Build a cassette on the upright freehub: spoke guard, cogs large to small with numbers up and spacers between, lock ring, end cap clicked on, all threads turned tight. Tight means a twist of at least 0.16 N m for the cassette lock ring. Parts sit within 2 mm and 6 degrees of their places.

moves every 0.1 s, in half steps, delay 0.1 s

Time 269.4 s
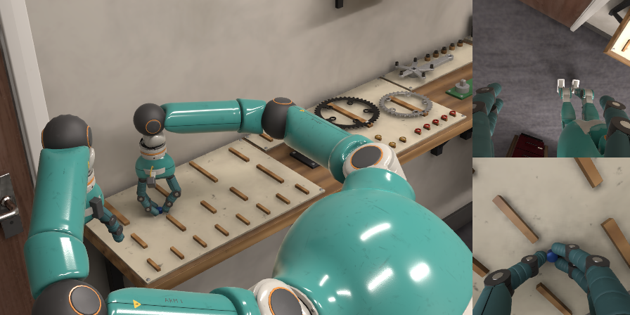C533 R442765613499600500400499496008t500486646i512508648m488512647e514718629 L430703493500600501549499587126t500575645i512426647m488426647e440669423

R500498500i500496498m500496499
R500494500
R500494500
Rm500495498
hold
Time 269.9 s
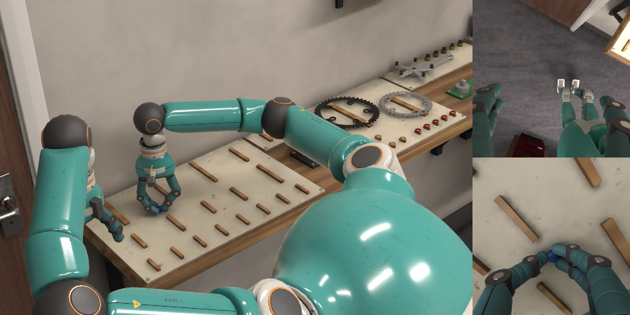C533 R442764613499600500400499496005t500488645i512509646m488512647e514717629 L430703493500600501549499587126t500575645i512426647m488426647e440669423

hold
R509474505
R524454513
R553460533
R581480551e583482541
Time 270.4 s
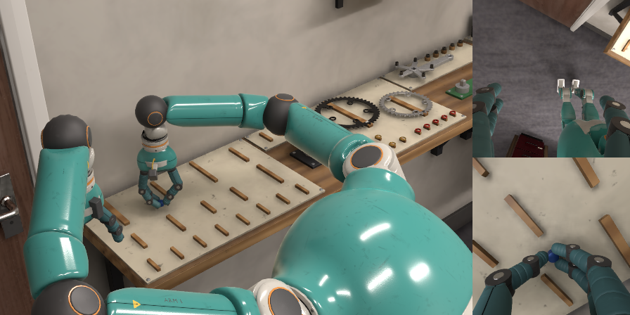C533 R444759614499600501400499496005t500488645i512509646m488512646e516715630 L429703493500600501549499587126t500575645i512426647m488426647e440669423

R595492558
R595492558
R595494558
R595492558
R595490558
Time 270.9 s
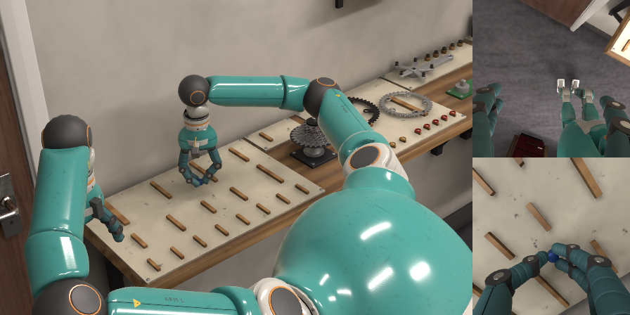C533 R468755629499600501400499496005t500488645i512509646m488512646e542711640 L429704493500600501549499587126t500575645i512426647m488426647e440668422

R592484557
R591474555
R589466554
R589456554
R585448551
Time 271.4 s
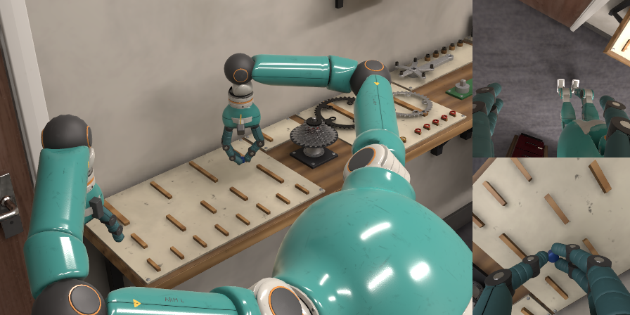C533 R494750644499600500400499496005t500488645i512509646m488512646e568700640 L430703493500600501549499587126t500575645i512426647m488426647e440668422

R582444550
R581442551
R583450552
R588462552e553462462
R591476555e549468462
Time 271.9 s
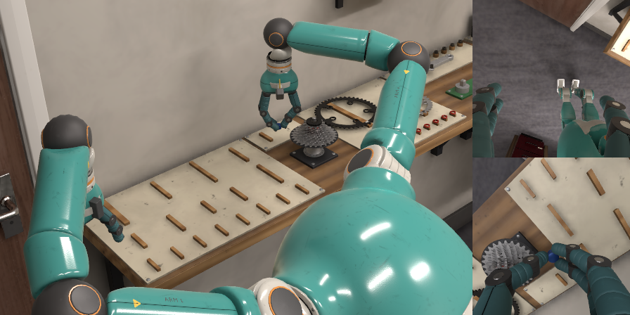C533 R517735658499600500400499496005t500488645i512509646m488512646e587686631 L429703493500600501549499587126t500575645i512426647m488426647e440668422

R589490554e541474466
R570506543502500499500
R544516528
R519512513
R506504504
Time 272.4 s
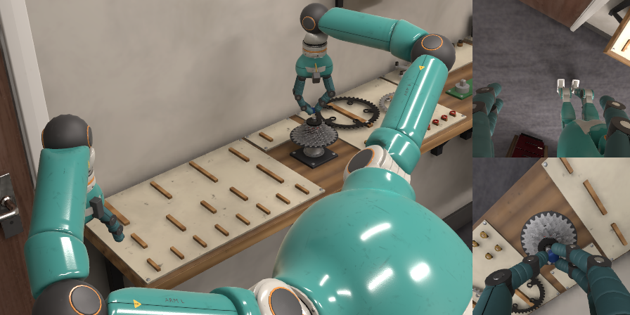C533 R537734670499600501400499496005t500488645i512509646m488512646e596680623 L430703493500600501549499587126t500575645i512426647m488426647e440669423

hold
hold
R500510500
R498518501
R498518501
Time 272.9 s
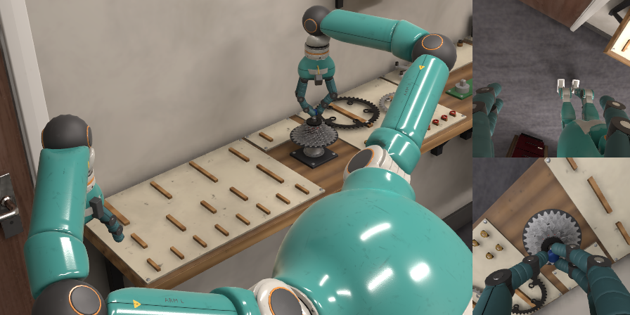C533 R538736670499600501400500496005t500488645i512509646m488512646e596679623 L430703493500600501549499587126t500575645i512426647m488426647e440669423

R500514500
R500512500
R500512500499500503500t500504499i500497499
Rt500501500i500499500m500498500
R500502500500500500500t500499500i500501500m500501500
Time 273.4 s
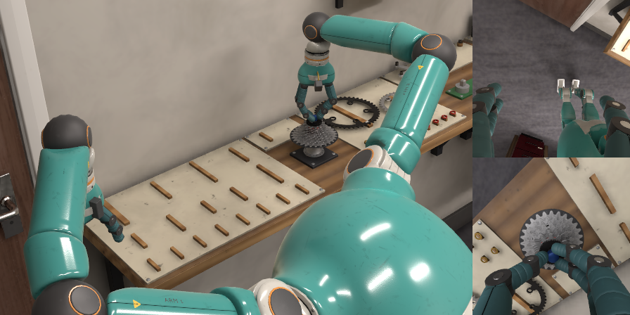C533 R538739670498600500400498496006t500488645i512509646m488512646e596679623 L430703493500600501549499587126t500575645i512426647m488426647e440669423

Rt500498500i500502500m500502500
Rt500497500i500504500m500504500
Rt500496500i500505500m500505500
Rt500495500i500509500m500506500
Ri500506500m500503500
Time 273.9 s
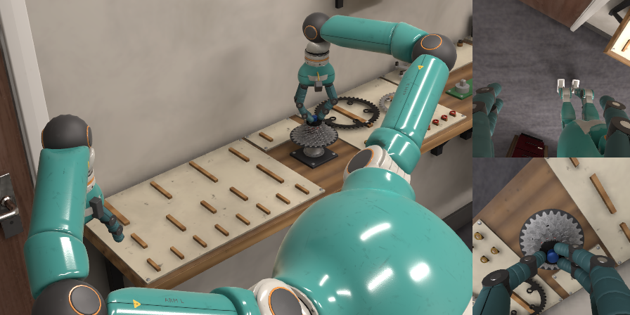C533 R538739670499600500400499496014t500484646i512513647m488516647e596679623 L430703493500600501549499587126t500575645i512426647m488426647e440669423

Rt500498500
hold
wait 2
R500484500
R497472499
R484478499
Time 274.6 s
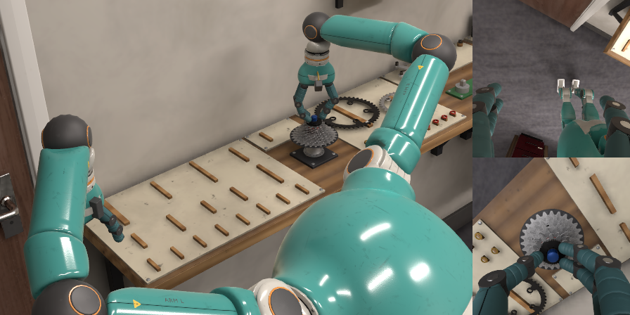C533 R538738670499600500400499496020t500481646i512518647m488518647e596679623 L430703493500600501549499587126t500575645i512426647m488426647e440669423

R471492500499500498500
R475504503
R485514500
R494514501
R497514499
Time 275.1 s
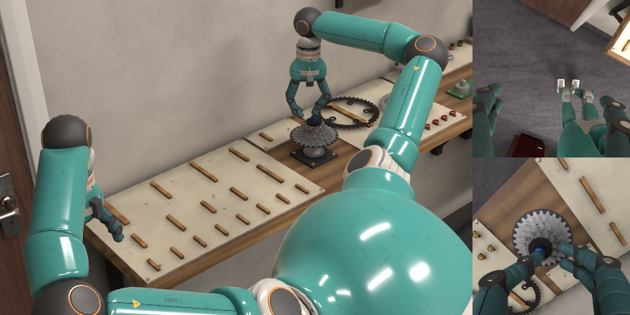C533 R533736670500600500400500496020t500481645i512518647m488518647e593682626 L429703493500600501549499587126t500575645i512426647m488426647e440669423

R498518501
R498520501
R498520501t500499501
hold
R496520502498500501500
Rt500498502
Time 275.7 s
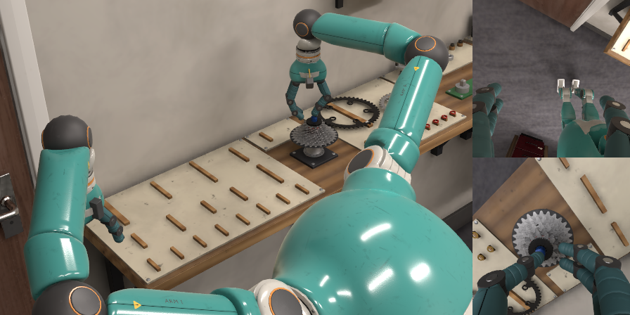C533 R533737670500600501400500496019t500482644i512518647m488518647e593682626 L430703493500600501549499587126t500575645i512426647m488426647e440669423

R496516502
R498502501
R503484501t500492502i500505500m500505500
R520476500t500486501i500510500m500510500
R535476499t500490500
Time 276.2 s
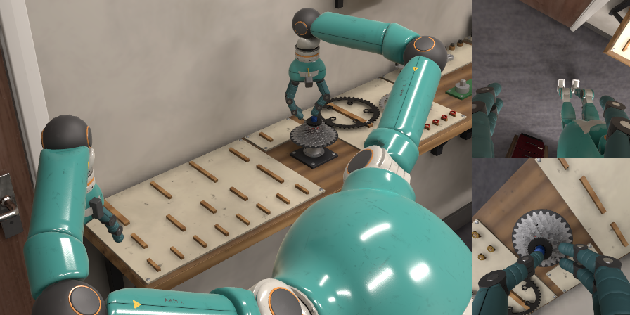C533 R533736671500600500400500496022t500480646i512518647m488519647e593682626 L429704493500600501549499587126t500575645i512426647m488426647e440669423

R526486499t500495499
Rt500500499
hold
hold
R502476499t500496500i500504500m500504500
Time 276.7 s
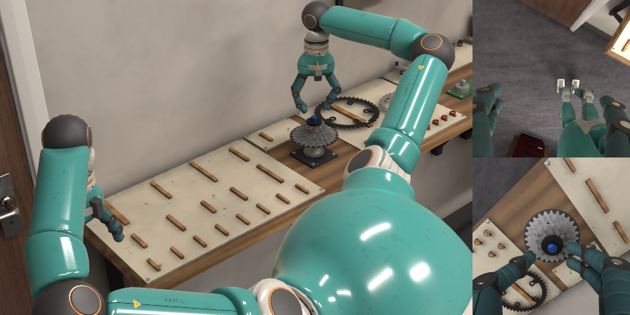C533 R538733670500600500400500496040t500471645i512528647m488528647e596679623 L429703493500600501549499587126t500575645i512426647m488426647e440669423

R505452496t500488500i500513500m500513500
R514440483t500480500i500521500m500520500
R524440467t500474500i500526500m500526500
R536446455t500474500i500526500m500528500e533482467
R541456450t500472499i500524500m500524500e540484462
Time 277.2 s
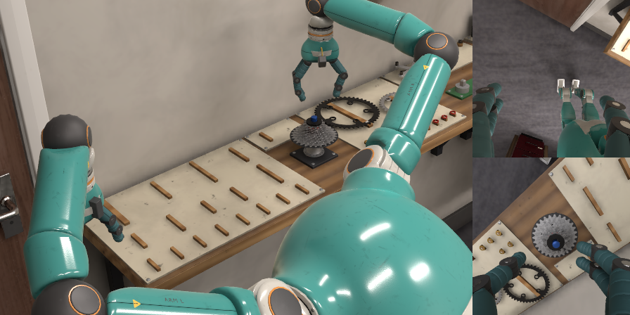C533 R541721667500600500400500497076t500453646i512546647m488546647e598677621 L429703493500600501549499587126t500575645i512426647m488426647e440669423

R535468457t500481500i500515500m500515500
R526478466i500512499m500511499
R513488481t500496500i500507499
hold
hold
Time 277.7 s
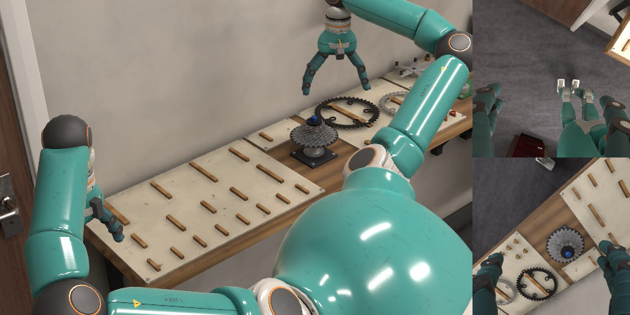C533 R549713657500600500400500497126t500425646i512572647m488573647e606674612 L430703493500600501549499587126t500575645i512426647m488426647e440669423

hold
hold
hold
hold
hold
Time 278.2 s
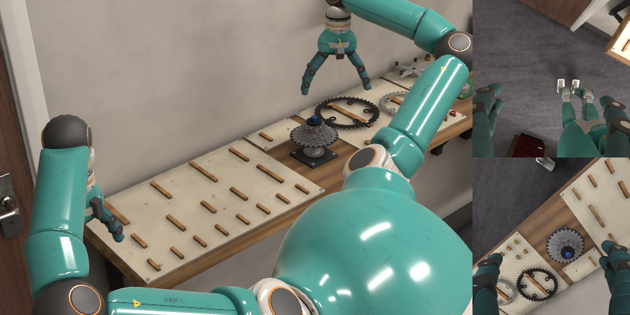C533 R549713657500600500400500497126t500424646i512574646m488574646e606674612 L430703493500600501549499587126t500575645i512426647m488426647e440669422

hold
hold
hold
hold
hold
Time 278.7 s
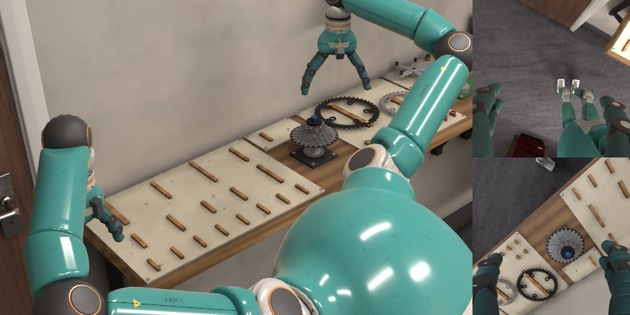C533 R549713657500600500400500497126t500424646i512574646m488574646e606674613 L430703493500600501549499587126t500575645i512426647m488426647e440669422

done
